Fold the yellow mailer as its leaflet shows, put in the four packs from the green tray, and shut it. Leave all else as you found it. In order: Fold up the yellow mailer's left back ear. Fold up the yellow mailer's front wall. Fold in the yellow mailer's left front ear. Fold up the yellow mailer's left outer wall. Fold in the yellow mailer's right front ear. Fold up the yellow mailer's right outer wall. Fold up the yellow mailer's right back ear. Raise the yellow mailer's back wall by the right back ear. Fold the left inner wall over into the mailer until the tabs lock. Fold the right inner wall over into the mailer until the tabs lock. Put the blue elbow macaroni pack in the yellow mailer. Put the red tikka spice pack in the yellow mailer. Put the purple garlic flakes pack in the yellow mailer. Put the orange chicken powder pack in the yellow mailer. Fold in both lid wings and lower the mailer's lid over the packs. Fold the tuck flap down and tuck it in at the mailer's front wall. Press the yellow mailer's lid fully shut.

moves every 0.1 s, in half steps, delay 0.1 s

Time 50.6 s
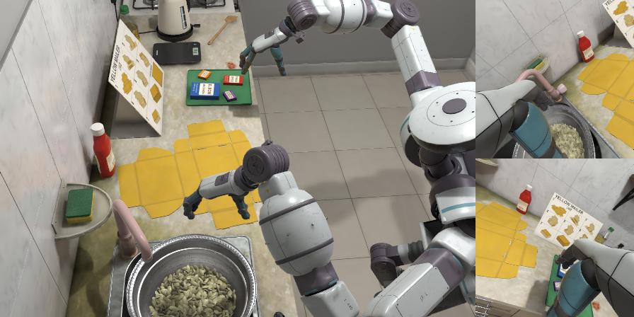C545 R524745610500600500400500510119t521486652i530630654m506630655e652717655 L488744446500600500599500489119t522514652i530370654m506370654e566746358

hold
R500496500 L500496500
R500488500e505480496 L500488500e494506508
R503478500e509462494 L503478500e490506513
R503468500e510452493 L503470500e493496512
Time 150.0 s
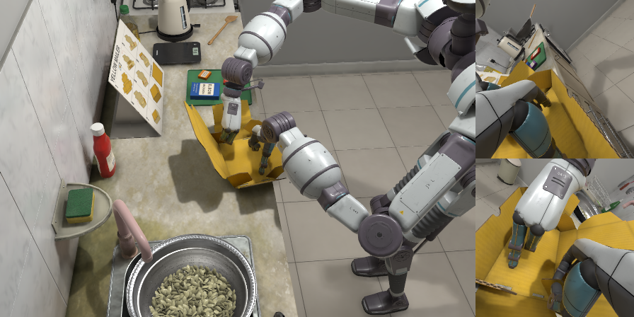C545 R491789566474596515497515401000t525546632i528565635m508556579e566698670 L518794549477597490522496403086t521514652i522369652m509446592e598762440

R503524502 L493508492
L496486492
L507456488i503505501e478466493
L520428480
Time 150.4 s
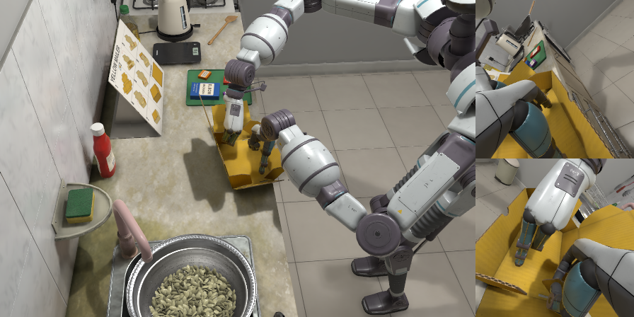C545 R492790566474596513497513401000t526546632i528565634m508556579e567699671 L518790547478597486523491403083t521514652i523377655m509446592e595760439

L532412474i499495498
L538410471498498499500i498492497
L533424470504492498500
L526442469510482497500t501498501i499500500
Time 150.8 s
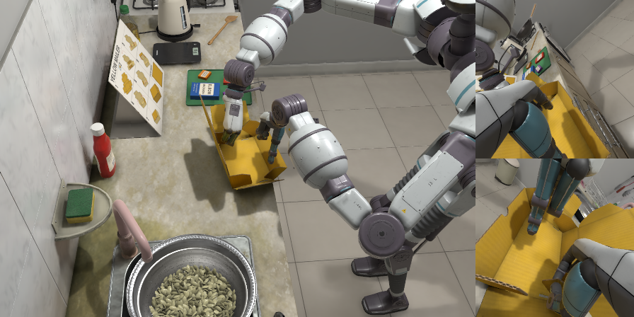C545 R492790566473596513498512401000t526546632i528565634m508556579e567699671 L526771542478597486526492404083t521514652i522377655m509446592e595752432

L516466469515474497500t500495502
L508482473518474496500
L504496485511482499500t500495501
L501502496t500497501i500501500
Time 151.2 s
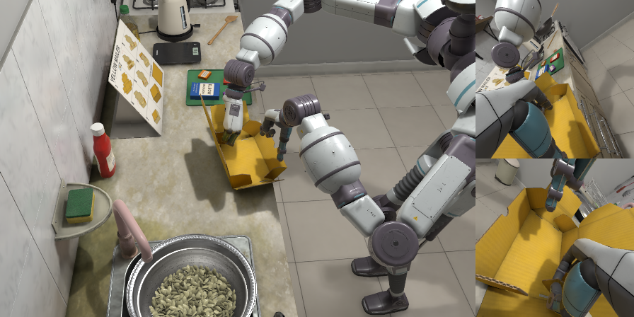C545 R492790566473596513498513401000t526546632i528565634m508556579e567699671 L529766537481598493542501409076t521508653i522378655m509446592e602753427

Lt500492502i500507502m500500498
Lt500499500i500499500m500500501
Lt500495501i500503501m500500499
Lt500491501i500508501m500500496
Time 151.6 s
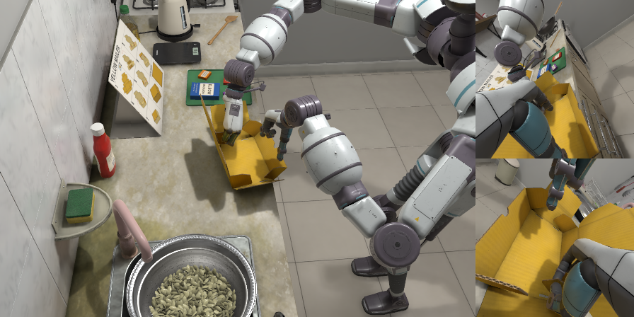C545 R492790566474596513498512401000t526546632i528565634m508556579e567699671 L529766537481598492542501409071t521504654i522380656m509446592e602753427

L496502499t500488502i500511502
L496504499t500492501m500500496
Lt500511498i499489498m500500504
hold
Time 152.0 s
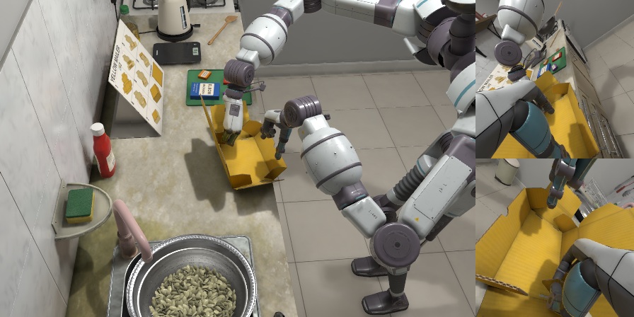C545 R492790566474596513498512401000t526546632i528565634m508556579e567699671 L529766537481598492542501409059t521496656i522387657m509446588e602753427

hold
hold
L500500490508486499500
L502500481517472498500i500498499
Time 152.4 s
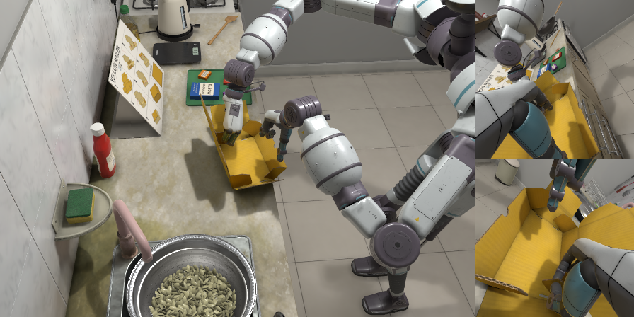C545 R492790566474596513498512401000t526546632i528565634m508556579e567699671 L529766536482598494546503411074t521506654i521379655m509446592e603754426

L504502475520468497500
L504500475520468497500
L503502477520468497500
L503502480520468500500
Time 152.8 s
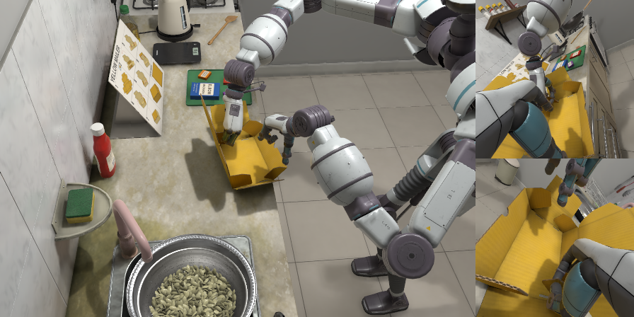C545 R492790566474596513498512401000t526546632i528565634m508556579e567699671 L530766531484599505566514426072t521507654i521383656m509446592e613759421

L503502477520468500500
L503502477518468499500
L503502477518468499500
L504502478518468499500
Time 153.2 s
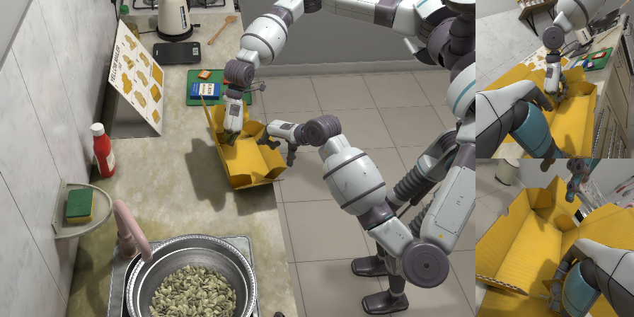C545 R492790566474596513498512401000t526546632i528565634m508556579e567699671 L531766527482597516582524448072t521507654i521383656m509446592e623765419

L504502478520468497500
L503502480520468497500
L503502480518468499500
L504502478518468499500
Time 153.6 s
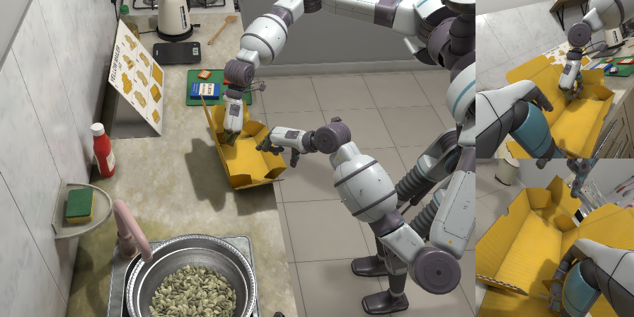C545 R492790566474596513498512401000t526546632i528565634m508556579e567699671 L532766522478594526592529473072t521507654i521383656m509446592e632771419

L504504478518468499500
L504504478518468499500
Rt501515493 L504502478518468499500e536530515
L506502479518468499500t500503499i500491498
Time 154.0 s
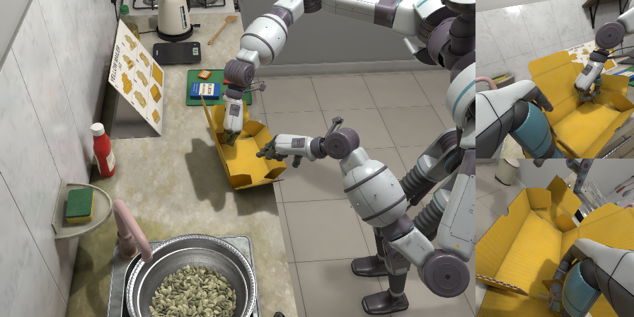C545 R492790566474596513498512401000t526546632i528565634m508556579e567699671 L533766518472590533595530501072t521507654i521383656m509446592e641778422

L507502475517468498500t500504499
L508502470517468498500
L509498462518468499500
L513498450517470498500
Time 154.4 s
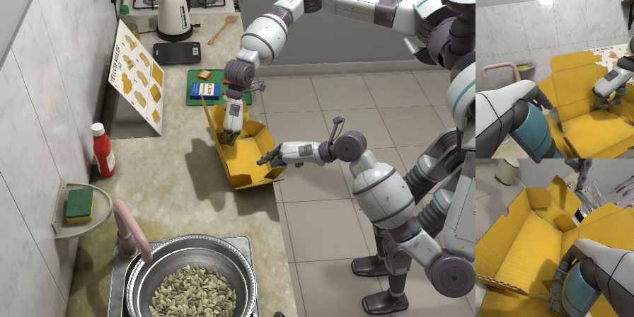C545 R492791566474596513498512401000t526546632i528565634m508556579e567699671 L535765511464585539592527528080t521511653i521376655m509446592e650785426

L519492429511480499500
L523494414506490499500t500497501i500501500e565468444
L516522429e569468450
L507554458500498500500i500499500e565488477
